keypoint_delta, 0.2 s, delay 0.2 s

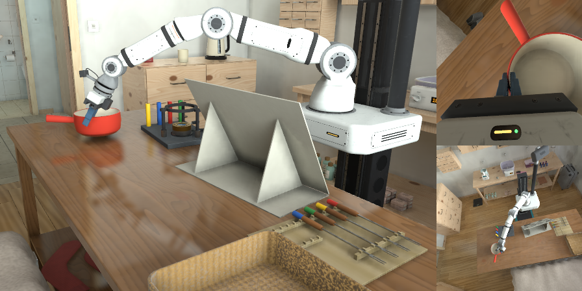R -456 372 1388, -49 87 1, 13 6 99, 4. Base. Camera 449, 0 31 95, 100 -1 0

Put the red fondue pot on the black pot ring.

R560439523507500475494498466 B500500500
